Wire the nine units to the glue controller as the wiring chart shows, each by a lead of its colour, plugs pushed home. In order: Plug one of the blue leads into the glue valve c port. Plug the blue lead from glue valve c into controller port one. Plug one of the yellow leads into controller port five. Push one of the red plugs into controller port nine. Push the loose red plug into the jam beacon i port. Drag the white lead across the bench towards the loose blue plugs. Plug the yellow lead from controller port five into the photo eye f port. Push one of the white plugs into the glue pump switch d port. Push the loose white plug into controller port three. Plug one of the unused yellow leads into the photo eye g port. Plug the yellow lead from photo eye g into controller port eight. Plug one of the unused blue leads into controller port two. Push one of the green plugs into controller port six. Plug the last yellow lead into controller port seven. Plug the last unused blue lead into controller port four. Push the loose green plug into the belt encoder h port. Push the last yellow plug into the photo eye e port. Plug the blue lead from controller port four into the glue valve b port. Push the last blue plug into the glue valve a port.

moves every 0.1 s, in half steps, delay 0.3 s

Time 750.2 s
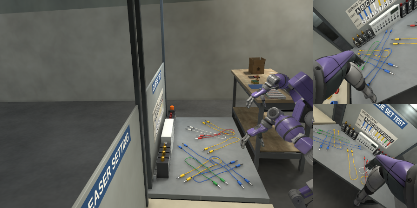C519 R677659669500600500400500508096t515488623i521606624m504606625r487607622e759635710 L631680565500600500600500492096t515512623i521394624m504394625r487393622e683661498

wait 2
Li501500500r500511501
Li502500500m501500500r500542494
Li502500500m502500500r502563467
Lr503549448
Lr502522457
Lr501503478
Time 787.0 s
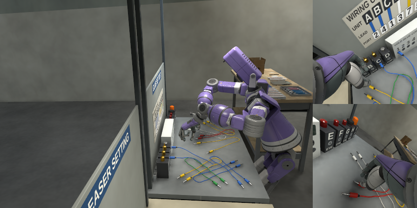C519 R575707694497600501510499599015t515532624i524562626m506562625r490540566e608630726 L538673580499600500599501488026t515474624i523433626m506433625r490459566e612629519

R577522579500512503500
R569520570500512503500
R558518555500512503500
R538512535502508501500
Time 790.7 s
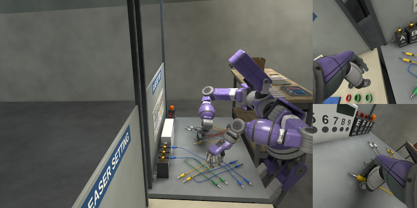C519 R571725665495600499491500600015t515531624i524561626m506562625r490540566e595640700 L564673508499600500597501523026t515474624i523433626m506433625r490459566e654629476

Rm500496500
Rt500505499i499498500m500500499
Rt501512497i499495499m500499499r500500498
Rt501517495i499493498m500496498r500500497
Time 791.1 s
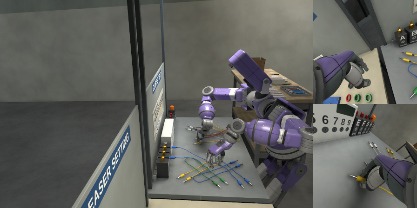C519 R571725665495600499491500600012t515531625i524557625m506557625r490540566e595640700 L564673508499600500597501523026t515474624i523433626m506433625r490459566e654629476

Ri499492497r500500497
Rm499494498r500500497
R500500500t502513496i498492497r500500497
R500492500r500500497
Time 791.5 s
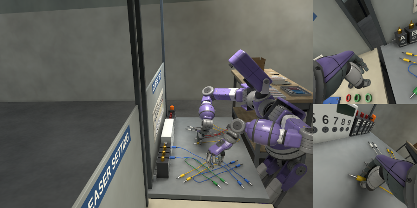C519 R571725665495600499491500600009t515534624i524557626m507558625r490540564e595640700 L564673508499600500597501523026t515474624i523433626m506433625r490459566e654629476

R500478500
R500456500r500501497
R497438500
R487432502501502498500e505462507
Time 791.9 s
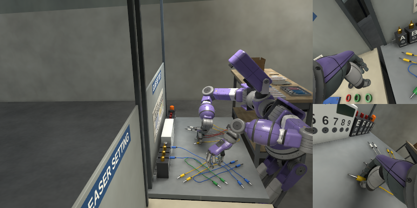C519 R571724665495600499491500600009t515533624i524557625m506557625r490540560e595640700 L564673508499600500597501523026t515474624i523433626m506433625r490459566e654629476

R471436504500506497500r500501498e500460500
R445454503498514496500
R424474503498522496500
R408492497500532497500i498491497r500501499
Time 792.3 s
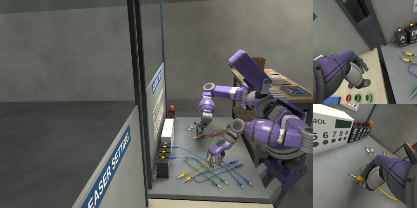C519 R569711665495600499492500600009t515533624i524557625m506557625r490541557e597634703 L564673508499600500597501523026t515474624i523433626m506433625r490459566e654629476

R400506494502540501500
R413518491502538504500e457516434
R431526491502530504500
R454528495502518504500
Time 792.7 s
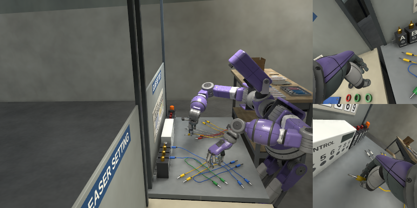C519 R552706665498600499512501599009t515533624i524557625m506557625r490543556e593631697 L564673508499600500597501523026t515474624i523433626m506433625r490459566e654629476

R469528500
R482520503
R490512502
hold
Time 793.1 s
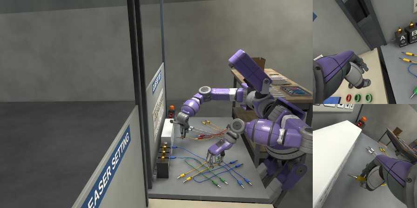C519 R539712664496600501531500595009t515533624i524557626m506557625r490543555e585635684 L564673508499600500597501523026t515474624i523433626m506433625r490459566e654628476

hold
hold
hold
R497500500
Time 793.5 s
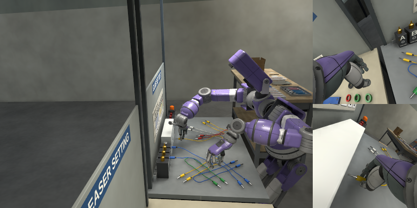C519 R537714664495600501531500595009t515533624i524557626m506557625r490543555e584637682 L564673508499600500597501523026t515474624i523433626m506433625r490459566e654628476

R494500500
R493500502
R490498502
R490498502
R490500502
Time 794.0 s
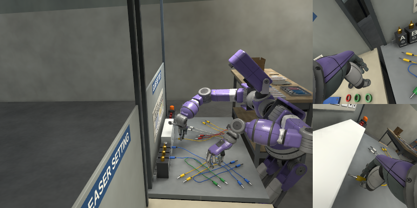C519 R536714664495600501531500595009t515533624i524557626m506557625r490543555e584637682 L564673508499600500597501523026t515474624i523433626m506433625r490459566e654628476

R489500501
R489500501
R489500501
R489500501
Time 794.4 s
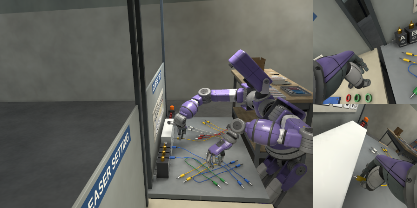C519 R534714665495600501531500595009t515533624i524557626m506557625r490543555e583637681 L564673508499600500597501523026t515474624i523433626m506433625r490459566e654628476

R489500501
R487500502
R487500502
R486498501
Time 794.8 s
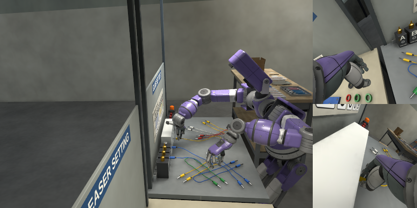C519 R532714665495600501531500595009t515533624i524557626m506557625r490543555e583638679 L564673508499600500597501523026t515474624i523433626m506433625r490459566e654628476

R487500500
hold
R497500500
Ri498490496
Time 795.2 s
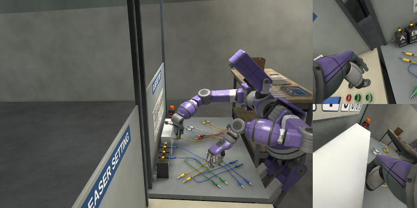C519 R530713665495600501531500595009t515533624i524557626m505557625r490543555e582638678 L564673508499600500597501523026t515474624i523433626m506433625r490459566e654628476

hold
Rt503521493i497486494m500492496r500500501
Rt505528488i497483492m500488493
R496498499t505528488i497482492
Rt505529488m500487494
R493500499i495482492m499488494
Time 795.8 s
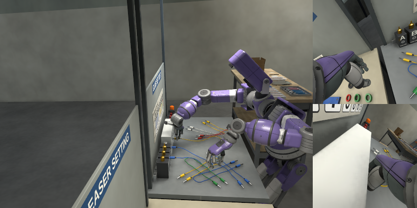C519 R529714666495600501531500595008t514534624i523557625m506557625r490543556e582639677 L564673508499600500597501523026t515474624i523433626m506433625r490459566e654628476

R487500500r500500499
R484498500
R484498500
R482498500
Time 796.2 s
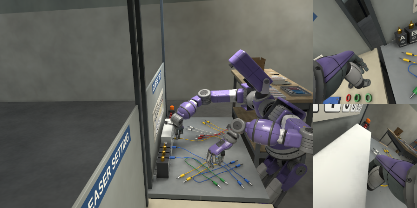C519 R529714666496600501531500595007t515534624i524556625m507557625r490543556e582639677 L564673508499600500597501523026t515474624i523433626m506433625r490459566e654628476

R477498499
R474498499t506529487i501483493m500486493
R477498499
R480498499
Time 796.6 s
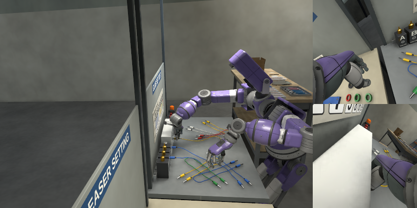C519 R528714666496600501531500595008t512535624i519557625m505558625r490543555e582639675 L564672508499600500597501523026t515474624i523433626m506433625r490459566e654628476

R482498500
R480496499
R482496500
R486498498
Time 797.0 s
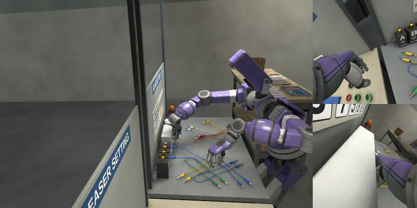C519 R525714666495600501531500595007t513536624i521558626m505558625r490543555e581640674 L564672508499600500597501523026t515474624i523433626m506433625r490459566e654628476

R490498499
R496498499
R498498499
hold
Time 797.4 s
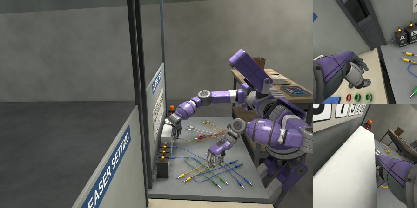C519 R525714666495600501531500595007t512536624i521558626m505558625r490543555e581640674 L565672508499600500597501523026t515474624i523433626m506433625r490459566e654628476

hold
R500500500
hold
hold
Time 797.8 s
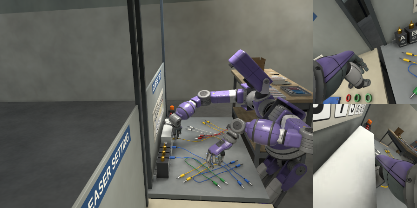C519 R526714666495600501531500595007t513536624i522558626m505558625r490543555e581640675 L564673508499600500597501523026t515474624i523433626m506433625r490459566e654628476

hold
Rt504527488m500487493
Rt502514495i500492497m500494497
R497496500t500499500i500501500m500500501
Rm500501500
Rt500499500i499502500m500501500
R497498500t500499500i499502500m500502499
Rt500497500i499503500m500503500
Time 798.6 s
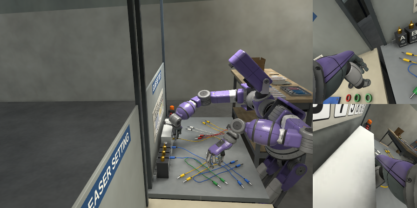C519 R526714666495600501531500595009t513534624i522558626m505558625r490543555e581640675 L564673508499600500597501523026t515474624i523433626m506433625r490459566e654629476

Rt501496500i500503500m500504500
Rt501496500m500503500
Rm500501500
hold
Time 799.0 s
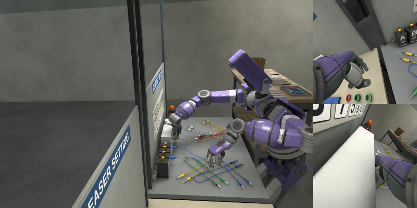C519 R525713666495600501530500595015t513531624i521562626m505562625r490543555e581640675 L564673508499600500597501523026t515474624i523433626m506433625r490459566e654628476

R501494498m500499500
R504488498
R516478500
R532466506500496497500i500502500m500501500r500500501
R552466516501492498500t501498500i501504500m501504500r500498505
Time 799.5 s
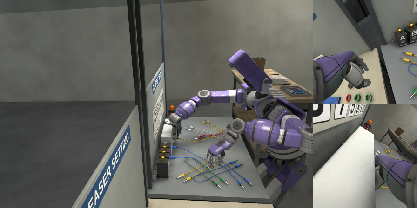C519 R526713666495600501530501595020t513529624i521563626m505563625r490543555e581639675 L564673508499600500597501523026t515474624i523433626m506433625r490459566e654628476

R571478524500486500500r500497506
R588490533500480500500i502502499m501503500r500498507e549476587
R604498542501476498500r500500505e561480592
R614504545500474497500r500500504e574488595
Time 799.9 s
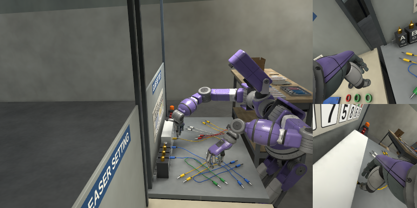C519 R532707667495600501527500596022t514528624i522565626m505564625r490542557e584635683 L564673508499600500597501523026t515474624i523433626m506433625r490459566e654628476

R614506548500474497500e582494589
R611506545501474498500
R605508543501474498500
R588516536498480499500
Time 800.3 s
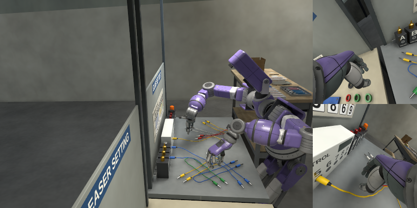C519 R554706675494600501510500599025t515527624i523567625m506567625r490540565e597631703 L564673508500600500597500523026t515474624i523433626m506433625r490459566e654629476

R564524526498486499500
R539532515501490498500
R516534506
R504528501
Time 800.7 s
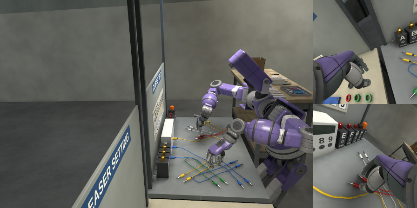C519 R576707684494600500492500600026t515527624i524567625m506567625r490540566e616632718 L564673508499600500597501523026t515474624i523433626m506433625r490459566e654629476

R502518501
R502510501
hold
hold
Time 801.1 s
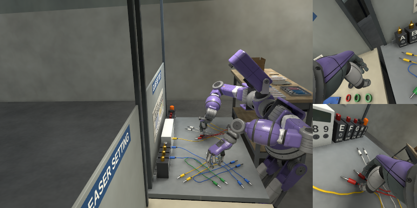C519 R581714686495600500487499599026t515527624i524567625m506567625r490540566e620635720 L564673508499600500597501523026t515474624i523433626m506433625r490459566e654629476

hold
hold
R487516497
R475532495498502499500
R478536495
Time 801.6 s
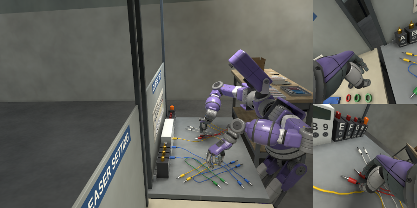C519 R581715687495600500487499599026t515527624i524567625m506567625r490540566e620636720 L564673508499600500597501523026t515474624i523433626m506433625r490459566e654628476

R487534497t500502501i500499501m500497500e488520492
R493526499t500504501i500496501m500495500e495520496
R497516500499500502500t500504500m500495500
R498508499t500506500i500493500m500495500
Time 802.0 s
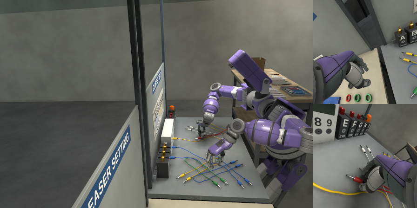C519 R577722686495600499488500599025t515527624i524567625m506567625r490540566e615638717 L564673508499600500597501523026t515474624i523433626m506433625r490459566e654628476

R500506500t500506500i500493500m500495500
Ri500493499m500495500
Rt500500499i500492499m501500500
Rt501505498i500497499m500499499
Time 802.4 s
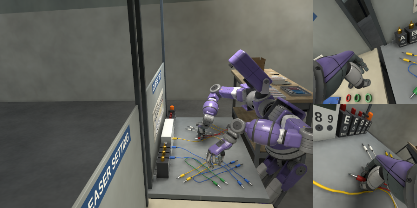C519 R577725686495600499489500599014t515532625i524561626m506560625r490540566e615641717 L564673508499600500597501523026t515474624i523433626m506433625r490459566e654629476

Rt501512496i499496498m500497498r500500499
R501502498t502517495i498495498m499494498r500500497
Rt502517495i498493497
Rt503515495i498492497m500493497r500500497
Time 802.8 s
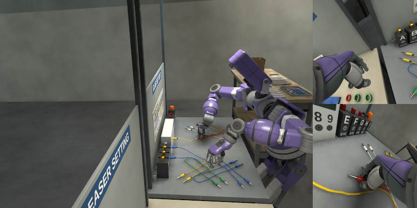C519 R577725686495600499489500599011t515532624i524557626m506559625r490540566e615641717 L564673508499600500597501523026t515474624i523433626m506433625r490459566e654629476

Rt502514496i498491497r500500497
hold
R500500500r500500497
R500492500
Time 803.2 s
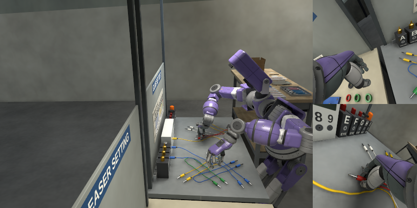C519 R577725686495600499489500599009t515535624i524558626m506558625r490540562e614641717 L564673508499600500597501523026t515474624i523433626m506433625r490459566e654629476

R500478500t502513496i499493497m499495498r500501497
R500454500t502511497i499494498m499496498
R499436502500502500500
R485432505500506500500r500501499
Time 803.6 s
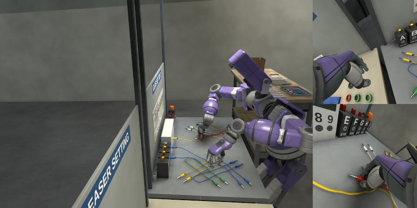C519 R577724686495600499489501599009t514534624i524558626m507558625r490540559e615640717 L564673508499600500597501523026t515474624i523433626m506433625r490459566e654629476

R466438513500514500500t502512496i498492497m500495498
R439460525501524498500t502510497i499493497r500501499e475478486
R419480530501532498500i499493498r499501499e456482475
R405494534500536500500t502511497
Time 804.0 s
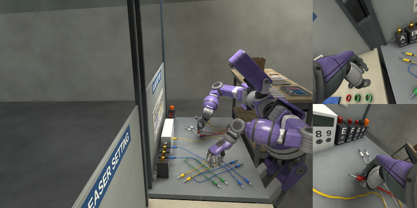C519 R575711686495600499492501600009t515534624i524558626m506559625r490542557e618637719 L564673508499600500597501523026t515474624i523433626m506433625r490459566e654629476

R398502536500538500500t502513496i498492498
R412512530500532500500t502514496i498491497m500494498
R428522523500524500500t503515495
R449526514500512503500m500493497
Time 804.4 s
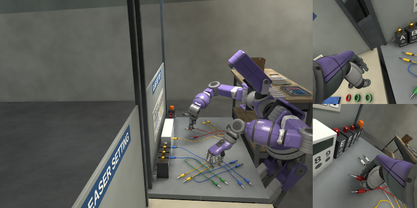C519 R556707693495600500517501599009t515534624i524558626m506559625r489543556e610634714 L564673508499600500597501523026t515474624i523433626m506433625r490459566e654629476

R468526507
R483522504502500501500
R492514501t502512496i498492497m499495497
R497506500t502510497i498493497m499496498
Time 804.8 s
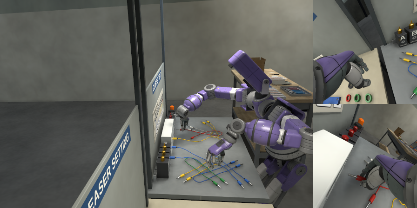C519 R542711698496600500531501595008t515535624i524558626m507558625r489543555e599637705 L564673508499600500597501523026t515474624i523433626m506433625r490459566e654629476

hold
hold
R500500500
hold
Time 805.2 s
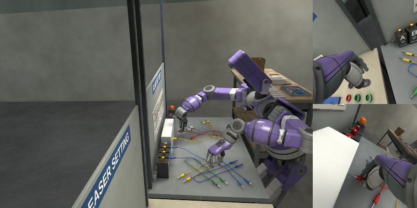C519 R540714698495600501531501595009t515534624i524558626m506558625r489543555e598638703 L564673508499600500597501523026t515474624i523433626m506433625r490459566e654629476

R494500500
R492500501
R492500501
R490500502500498500500
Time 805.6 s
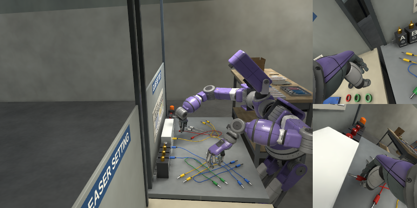C519 R540714698495600501531501595009t515534624i524558626m506558625r489543555e598638703 L564673508499600500597501523026t515474624i523433626m506433625r490459566e654629476

R490500502e494494492
R489500501
R489498501
R492502501
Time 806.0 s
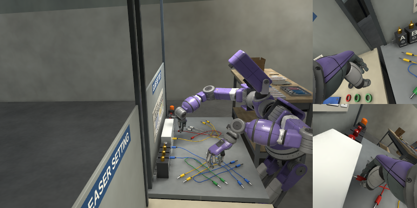C519 R538714698495600501530501595009t515534624i524558626m506558625r489543555e597639702 L564673508499600500597501523026t515474624i523433626m506433625r490459566e654629476

R489500501
R489500501
R489498501
R489498501
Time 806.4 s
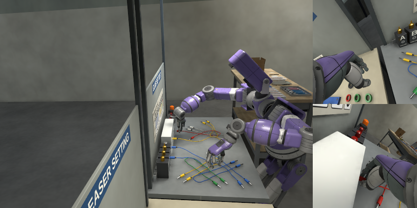C519 R536714699495600501530501595009t515534624i524558626m506558625r489543555e595638700 L564673508499600500597501523026t515474624i523433626m506433625r490459566e654628476

R486500501t502512496
R486500501t503514496i498492497m500495498
Rt503515495i498491497m500494497
R494498500
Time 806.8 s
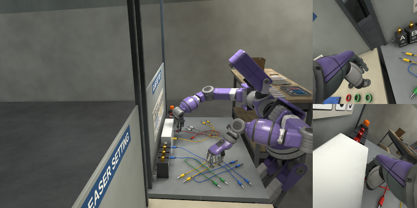C519 R534714699496600501531501595009t514534624i524558626m506559625r489543555e594639699 L564673508499600500597501523026t515474624i523433626m506433625r490459566e654628476

hold
hold
R496500499t504517494i498489496m500492497
Rt505526489i497484494m500488495r500500501
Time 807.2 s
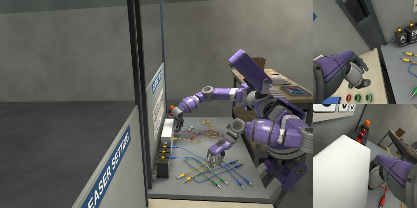C519 R533714699496600501531501595009t514535624i523558626m506559625r489543555e593639698 L564673508499600500597501523026t515474624i523433626m506433625r490459566e654628476

Rt505529487i497483493m500486494
Rt505529487m499486493
R493498499i497482493
R490498499r500500499
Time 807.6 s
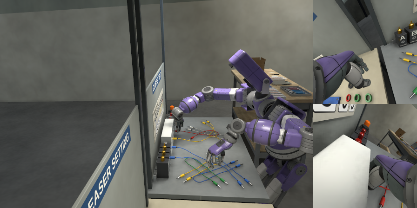C519 R533714699496600501531501595008t514535624i523558626m506558625r489543556e593639698 L564673508499600500597501523026t515474624i523433626m506433625r490459566e654628476

R487498500
R483498498
R481498497
R479498497
